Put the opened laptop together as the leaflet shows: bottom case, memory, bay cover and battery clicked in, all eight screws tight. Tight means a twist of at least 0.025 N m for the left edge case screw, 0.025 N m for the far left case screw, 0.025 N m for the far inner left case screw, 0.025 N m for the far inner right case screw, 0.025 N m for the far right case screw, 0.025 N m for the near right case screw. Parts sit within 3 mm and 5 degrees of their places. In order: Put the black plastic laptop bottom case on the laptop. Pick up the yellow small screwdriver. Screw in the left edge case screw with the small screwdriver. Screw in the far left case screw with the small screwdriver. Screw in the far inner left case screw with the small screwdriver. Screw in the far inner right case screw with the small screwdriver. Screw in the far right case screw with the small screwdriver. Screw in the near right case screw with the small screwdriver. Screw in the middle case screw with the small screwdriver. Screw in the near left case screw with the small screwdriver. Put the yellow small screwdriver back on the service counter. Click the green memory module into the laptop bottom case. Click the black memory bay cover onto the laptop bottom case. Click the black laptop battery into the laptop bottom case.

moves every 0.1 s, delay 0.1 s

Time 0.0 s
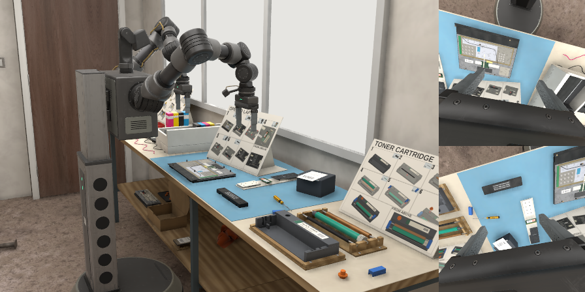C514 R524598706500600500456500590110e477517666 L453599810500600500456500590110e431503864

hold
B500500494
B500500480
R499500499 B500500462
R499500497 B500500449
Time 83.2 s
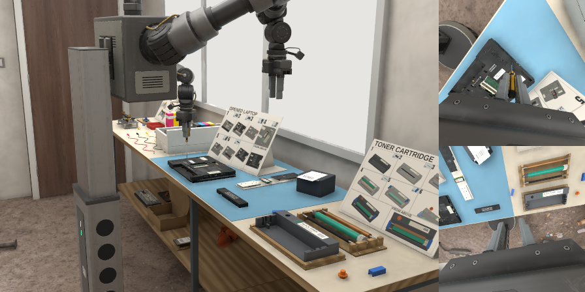C514 R546560650500600500548500412030e541470592 L457631815500600500563500578014e404533818

L499504499500563500500e503493501
L500504500499563500500
L499504501499562500500
L499504500499562500500
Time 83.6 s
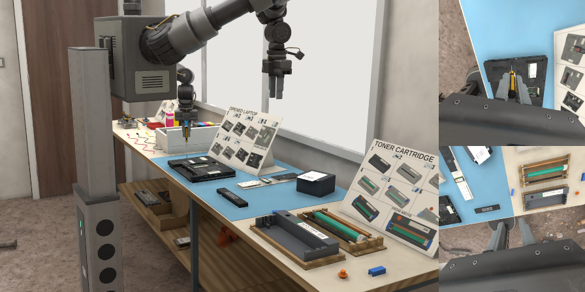C514 R546560650500600500548500412030e541470592 L457631815500600500600500503014e406530819

L499504499500563500500
L499504500500563500500e503492501
L500504501499563500500
L499504501499562500500
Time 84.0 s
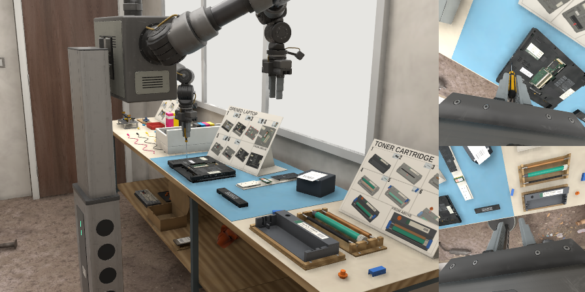C514 R546560650500600500548500412030e541470592 L457631814500600501568500426014e407528819

L499504500500563500500
L500504500500562500500
L500504501499562500500e505492500
L500504501499562500500
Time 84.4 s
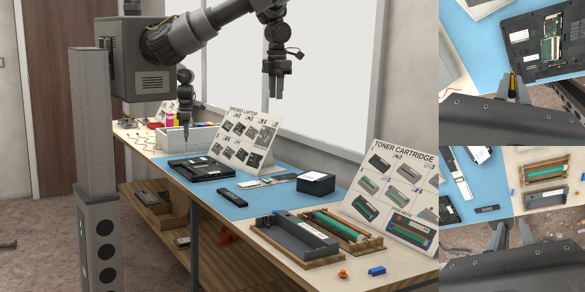C514 R546560650500600500548500412030e541470592 L457631815500600501488501401014e408526819

L500504501499562500500
L500504500500559500500
L500504500500538500500
L500504501499517500500
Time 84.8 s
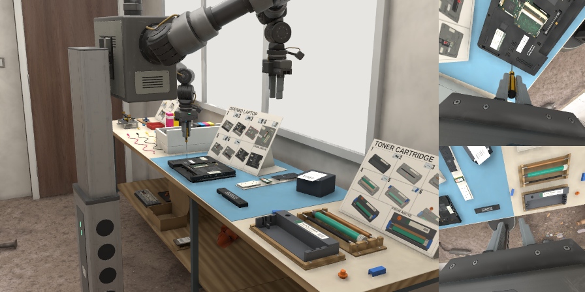C514 R546560650500600500548500412030e541470592 L457631815500600501421500439014e410522819

hold
hold
hold
L500501500
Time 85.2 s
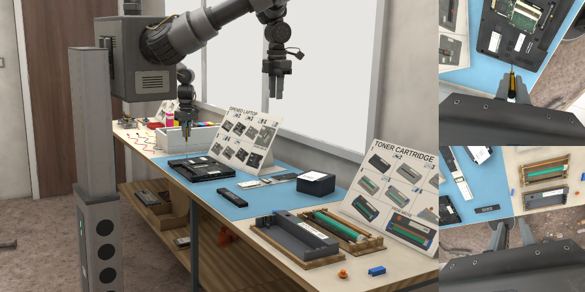C514 R546560650500600500548500412030e541470592 L457631815500600500417500445014e411522819

L500499500500497500500
L500499499500477500500
L499499499500455500500
L499499499500442500500e494505500
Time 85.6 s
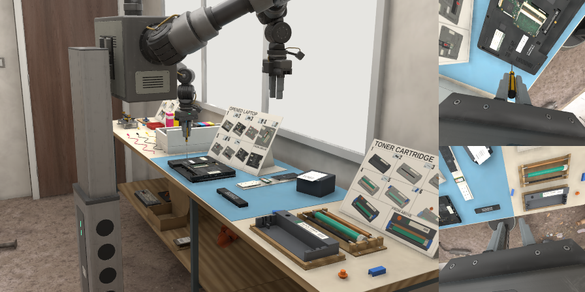C514 R546560650500600500548500412030e541470592 L457631815500600500429500429014e410522819

L499499500500439500500
L500500500500439500500
L499501500500439500500
L500500499500439500500e497504500
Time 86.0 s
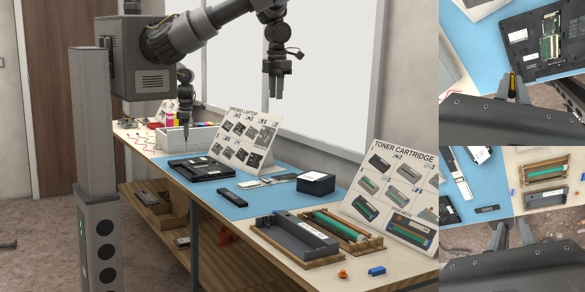C514 R546560650500600500548500412030e541470592 L457631815500600499507499400014e408525819

L500500499500439500500
L500500499500439500500
L499500499500439500500
L500499500500439500500
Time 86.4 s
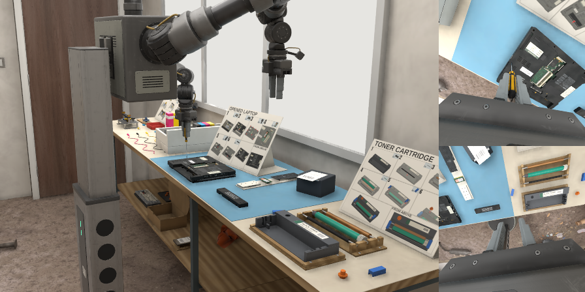C514 R546560650500600500548500412030e541470592 L457631815500600500580499440014e406527819

L501500499500439500500
L502500499500439501500e501504499
L502500500500439501500
L501500500500439500500
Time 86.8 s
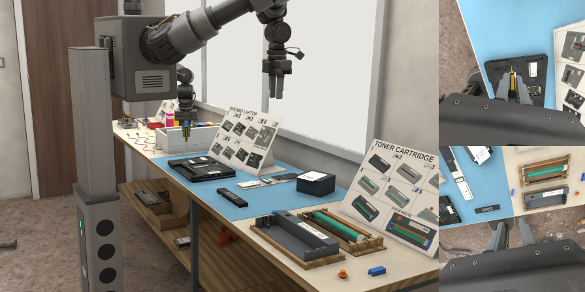C514 R546560650500600500548500412030e541470592 L457631814500600500598500520014e405530819

L500500500500438500500
L500500500500439500500e498503500
L499500502499440500500
L500500501499440500500
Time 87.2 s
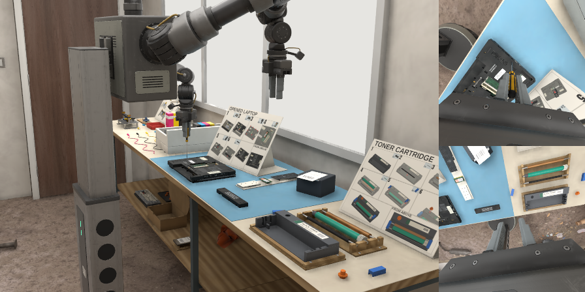C514 R546560650500600500548500412030e541470592 L457631815500600500549500587014e404532818

L500500500500438500500
L499501500500438500500
L499501500500443500500
L500502500500463500500
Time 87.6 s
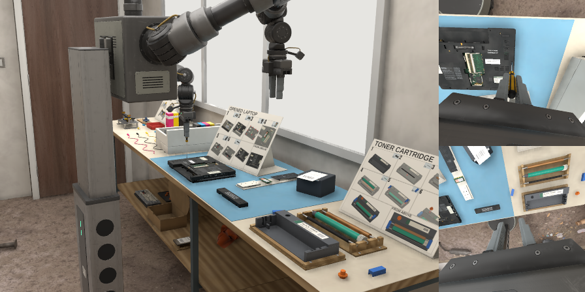C514 R546560650500600500548500412030e541470592 L457631815500600500466500594014e403535818

L500504499500489500500
L500504499500521500500e503497500
L500504499500546500500e504494501
L500504500499559500500e505494501
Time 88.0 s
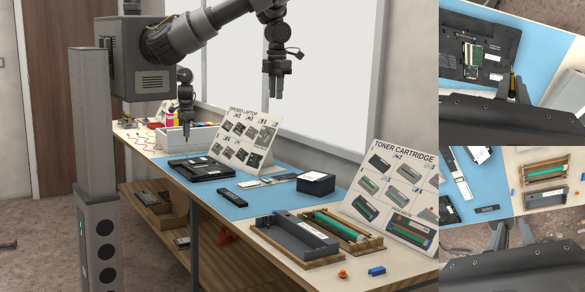C514 R546560650500600500548500412030e541470592 L457631815500600501463499593014e403536818

L500504500499562500500
L500504499500562500500
L500504499500562500500
L500504499500562500500
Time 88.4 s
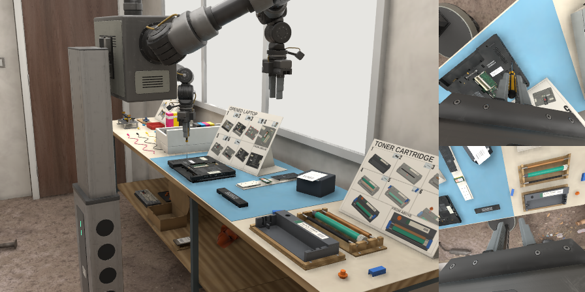C514 R546560650500600500548500412030e541470592 L457631815500600500545500589014e404533818

L499504499500563500500e504494501
L499504499500563500500e504493501
L499504500499562500500e503493501
L499504500499563500500
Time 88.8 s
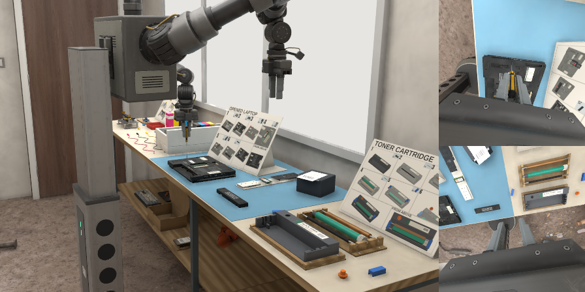C514 R546560650500600500548500412030e541470592 L457631814500600500597500524014e405531818

L499504499500562500500
L499504500500563500500
L499504500500562500500
L499504501499563500500e504494500
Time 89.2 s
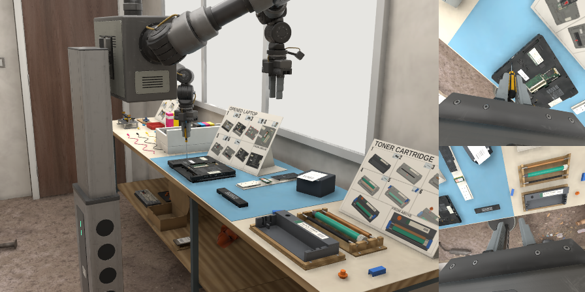C514 R546560650500600500548500412030e541470592 L457631815500600500582500443014e406528819

L499504500500563500500e507494500
L499504500500562500500e507494500
L500504500500563500500e506494500
L500504501499563500500
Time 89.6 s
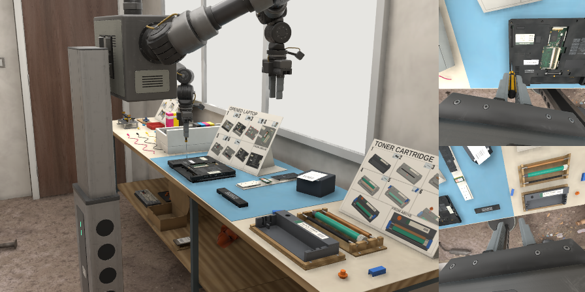C514 R546560650500600500548500412030e541470592 L457632815500600500511500401014e408525819

L499504500500563500500
L500504500500563500500
L500504500500558500500
L500504501499539500500e500503500
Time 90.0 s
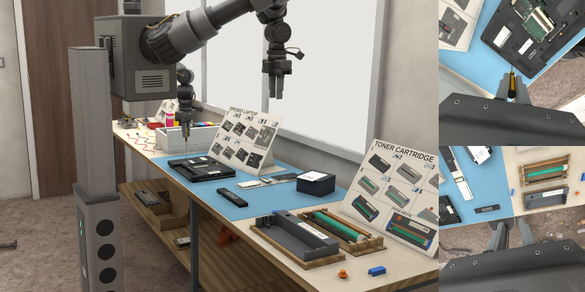C514 R546560650500600500548500412030e541470592 L457632815500600501432501427014e410523819

hold
hold
hold
hold
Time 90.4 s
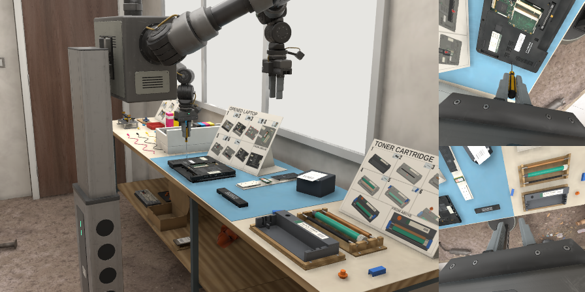C514 R546560650500600500548500412030e541470592 L457632815500600500417500444014e410523819

hold
hold
L499501500
L500499500500497500500
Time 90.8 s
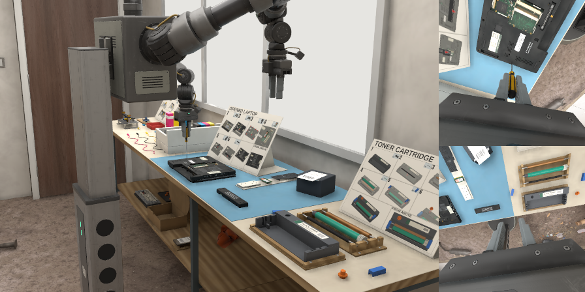C514 R546560650500600500548500412030e541470592 L457632815500600500417500444014e410523819

L500499499500478500500
L499499499500455500500
L499499499500442500500
L499499500499440500500
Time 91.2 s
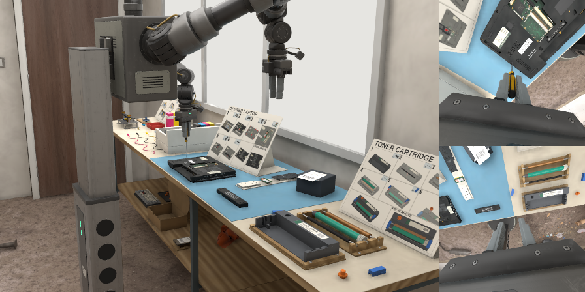C514 R546560650500600500548500412030e541470592 L457631815500600500446500416014e408524819

L500500500500440500500
L500501500500439500500e497503500
L501500499500438500500
L500500499500439500500
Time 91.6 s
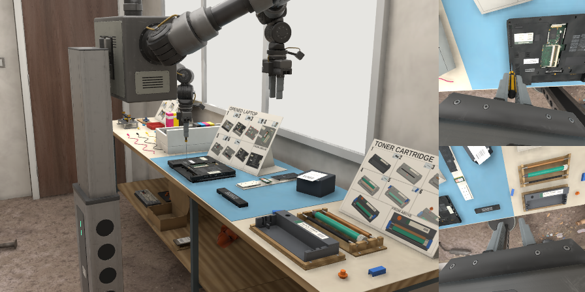C514 R546560650500600500548500412030e541470592 L457631815500600500527500404014e407527819

L500500499500439500500
L500500500500439500500
L500500499500438500500
L500500499500439500500
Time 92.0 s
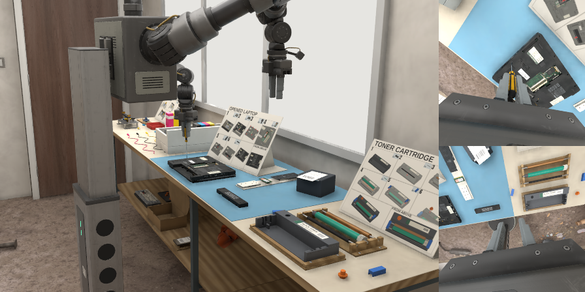C514 R546560650500600500548500412030e541470592 L457631814500600500591500458014e405529819

L501500500500440500500e500503499
L501500501499440500500
L501500501499439500500
L500500499500438500500
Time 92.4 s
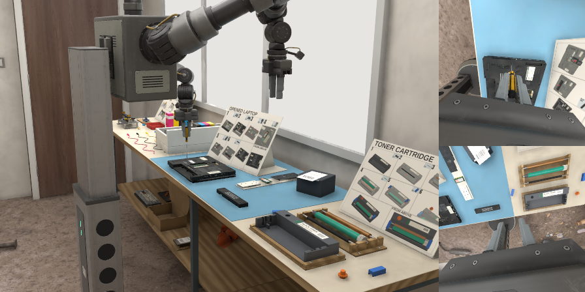C514 R546560650500600500548500412030e541470592 L457631815500600500591500541014e404531818

L500500500500438500500
L500500500500439500500
L500500501500439500500e500504499
L500500500500439500500
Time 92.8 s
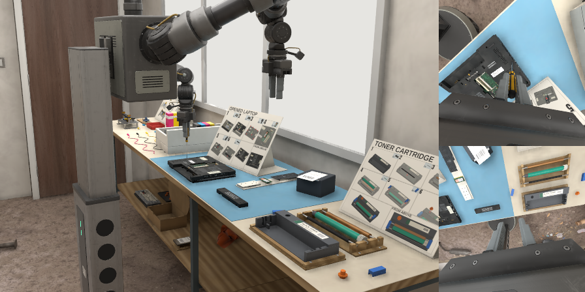C514 R546560650500600500548500412030e541470592 L457631815500600500529500596014e403535818

L500501501499439500500
L500501501499443500500
L500502500500462500500
L500504500500489500500
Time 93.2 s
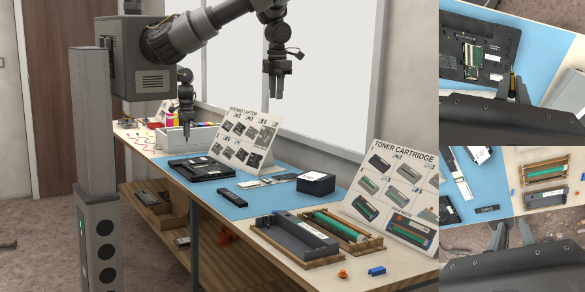C514 R546560650500600500548500412030e541470592 L457632815500600500450500587014e402537817

L500504499500521500500
L500504499500546500500e503496501
L500504499500559500500e504493502
L500504500499561500500e503492502
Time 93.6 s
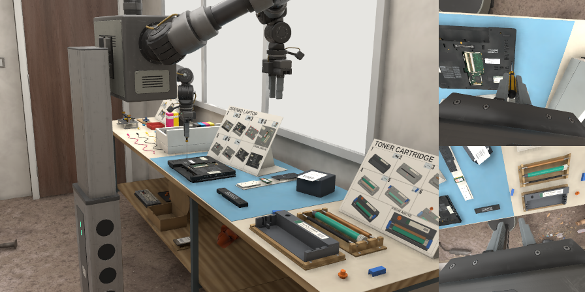C514 R546560650500600500548500412030e541470592 L457632815500600501483500599014e403536817

L499504499500562500500
L500504499500563500500
L499504499500563500500
L499504501499562500500
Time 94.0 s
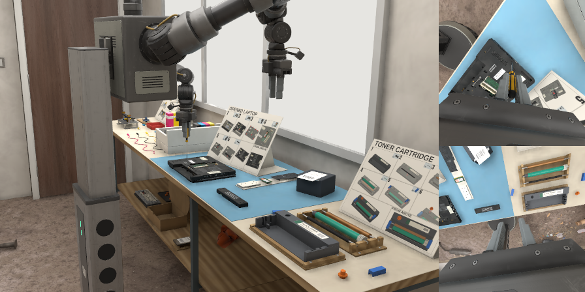C514 R546560650500600500548500412030e541470592 L457632814500600500563500577014e404533818

L499504499500562500500
L499504500500563500500e504493501
L499504500500563500500
L499504500500563500500
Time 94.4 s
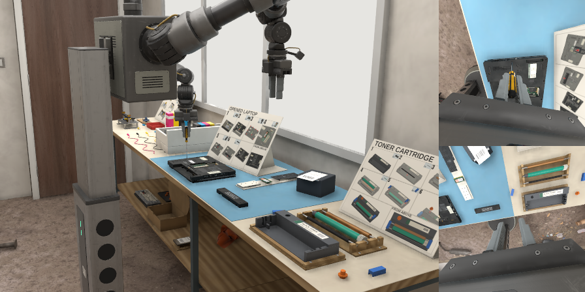C514 R546560650500600500548500412030e541470592 L457632814500600500600500504014e405531818

L499504500500563500500
L499504500500563500500
L499504500500563500500
L499504500500563500500e507494500
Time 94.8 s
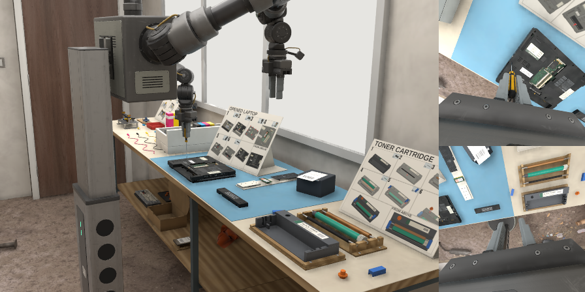C514 R546560650500600500548500412030e541470592 L457632814500600500568500427014e406529819

L500504501499563500500e508493500
L500504501499562500500e507494500
L500504500500563500500e506496500
L500504500500563500500e506496500
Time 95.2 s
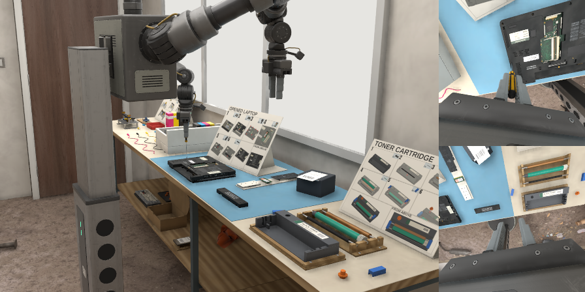C514 R546560650500600500548500412030e541470593 L457632815500600500489500401014e408526819

L500504500500563500500e507495500
L500504501499559500500
L500504501499539500500
L500504501499517500500
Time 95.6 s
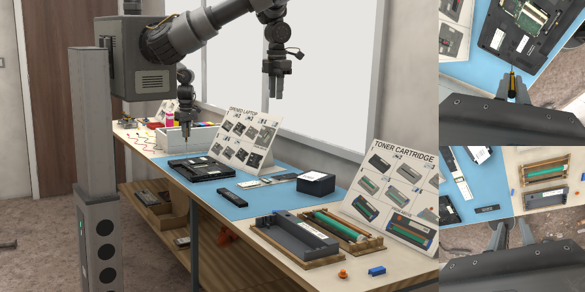C514 R546560650500600500548500412030e541470592 L457632815500600500421500439014e410523819

L500504500
hold
hold
hold
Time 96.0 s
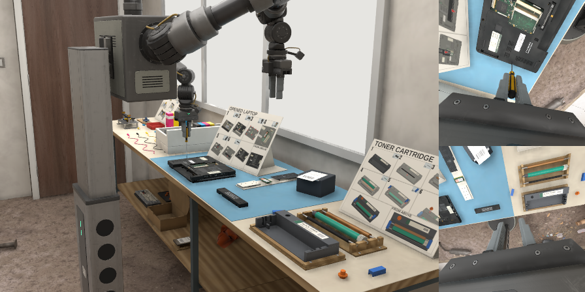C514 R546560650500600500548500412030e541470592 L457632815499600500417500444014e410523819

hold
L500501500
L499499499500497499500
L499499499500478499500
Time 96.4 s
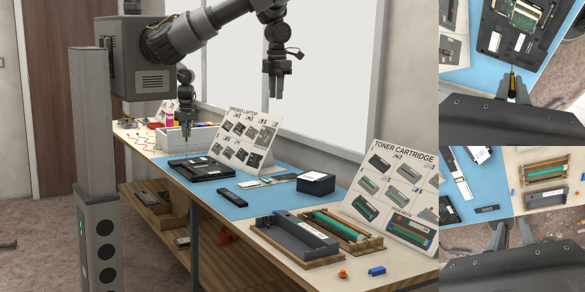C514 R546560650500600500548500412030e541470592 L457632815500600500417500444014e410523819

L499499499500455500500
L499499500499442500500
L500499499500440500500
L500500500500440500500e497504500
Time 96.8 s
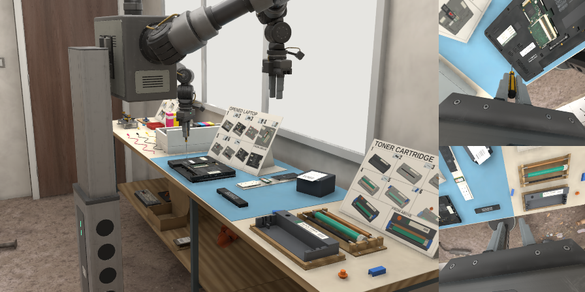C514 R546560650500600500548500412030e541470592 L457631815500600500465500406014e408525819

L500500499500439500500
L500500500500438500500
L499500499500439500500
L500500499500440500500
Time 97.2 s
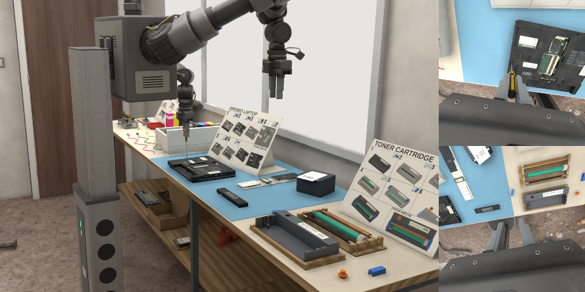C514 R546560650500600500548500412030e541470592 L457631815500600500548500412014e407527819

L500500499500440500500e500505499
L501500500500439500500
L500500501499439500500
L501500501499438500500
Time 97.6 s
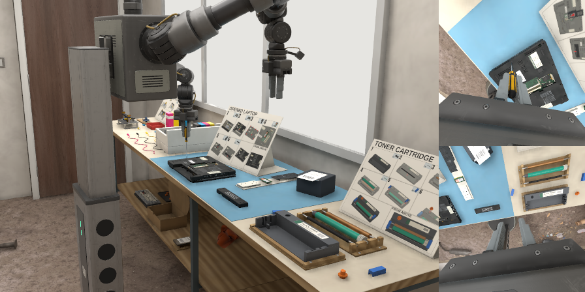C514 R546560650500600500548500412030e541470592 L457631814500600500598500478014e405529819

L501500499500439500500
L501500500500440501500e500505499
L500500500500440500500
L500500500500440500500
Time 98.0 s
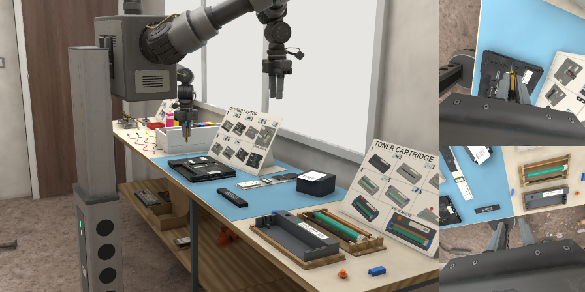C514 R546560650500600500548500412030e541470592 L457631815500600500580500560014e404532818

L500500499500439500500e499503500
L501500500500439500500
L500500501499439500500
L499500502499439500500
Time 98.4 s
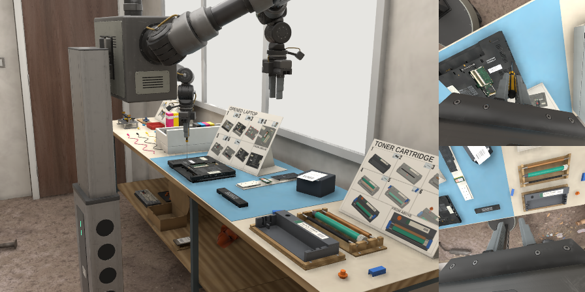C514 R546560650500600500548500412030e541470592 L457631815500600500508500600014e404534818

L499501501500442500500
L500503500500462500500
L500504499500488500500
L500504499500521500500
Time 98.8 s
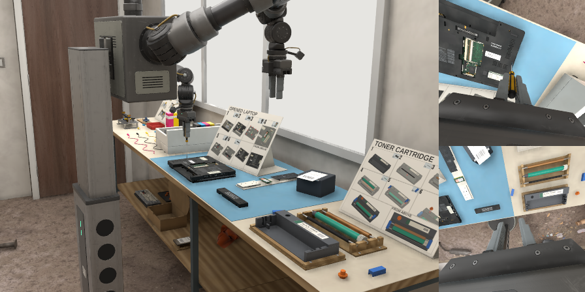C514 R546560650500600500548500412030e541470592 L457632815500600500446500584014e403537817

L500504499500546500500e503494501
L500504499500559500500
L500504499500562500500
L500504499500563500500
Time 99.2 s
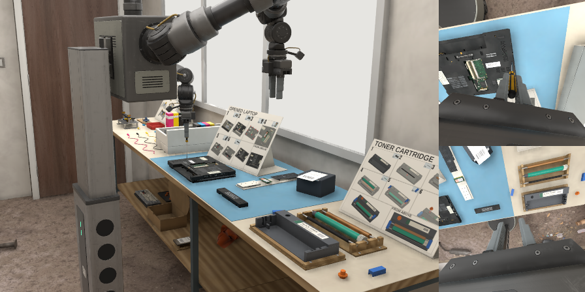C514 R546560650500600500548500412030e541470592 L457632815500600501504499600014e403535818

L500504500499562500500
L499504499500563500500
L499504499500563500500e504494501
L499504499500563500500e505493501
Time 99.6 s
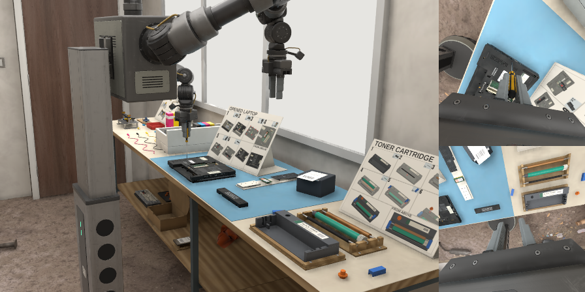C514 R546560650500600500548500412030e541470592 L457632814501600501578499562014e404533818

L500504500499563501500e505493501
L500504499500562501500e505496500
L499504500500563500500e504496500
L499504501499562500500e503495500
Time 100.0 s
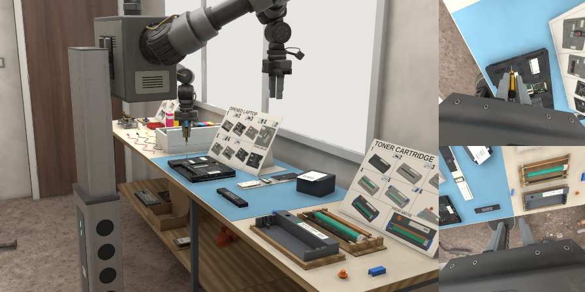C514 R546560650500600500548500412030e541470592 L457632814500600501598501481014e406530819

L499504501499562500500e502494501
L499504500500562500500
L499504500500563500500
L499504500500563500500
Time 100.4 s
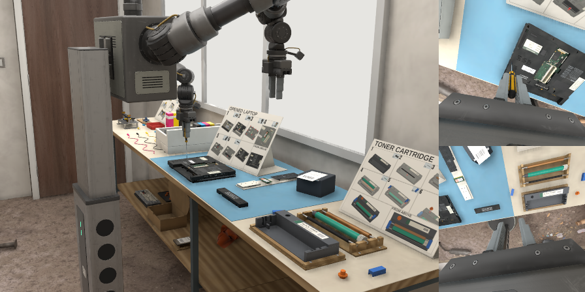C514 R546560650500600500548500412030e541470592 L457632814500600501550501414014e407528819

L500504501499562500500
L500504501499562500500e505493500
L500504501499563500500e506492500
L500504500500562500500e505492500
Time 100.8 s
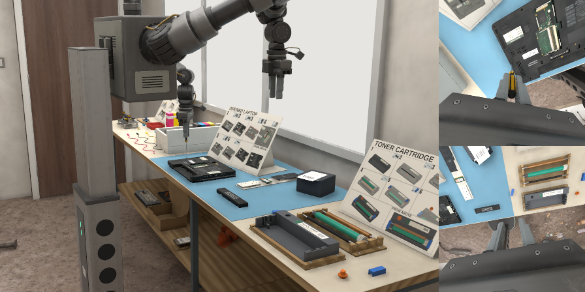C514 R546560650500600500548500412030e541470592 L457632815500600500468500405014e409525819

L500504500500559500500e504493500
L500504500500539500500
hold
hold
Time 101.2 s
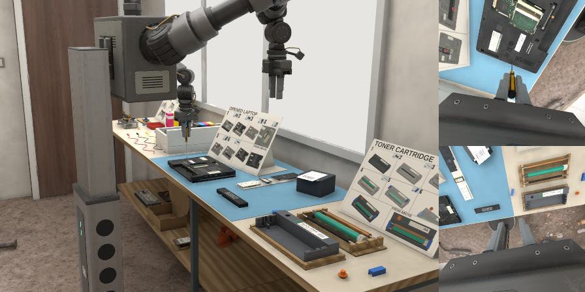C514 R546560650500600500548500412030e541470592 L457632815500600501417500444014e411522819

hold
L500501500
L500499501499497500500
L500499500499477500500
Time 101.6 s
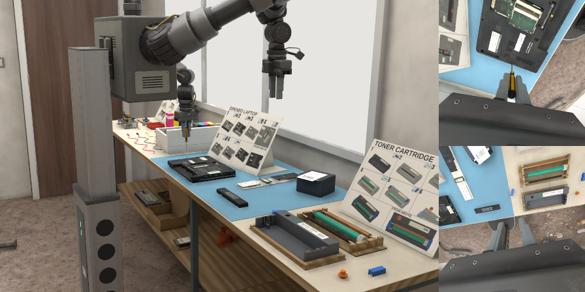C514 R546560650500600500548500412030e541470592 L457632815500600501417500444014e411522819

L500499499500455500500
L499499500500442500500
L499499500500439500500
L499500500500439500500e494504500
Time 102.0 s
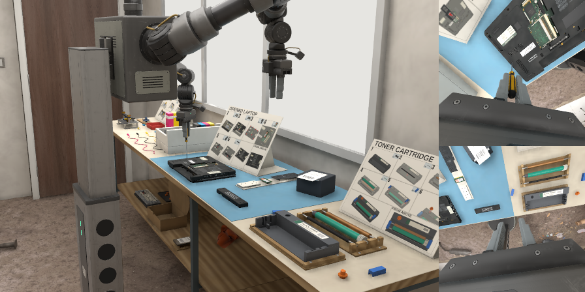C514 R546560650500600500548500412030e541470592 L457631815500600500465500406014e409524819

L500500499500440500500
L500500499500439500500
L500500499500439500500
L500500499500439500500
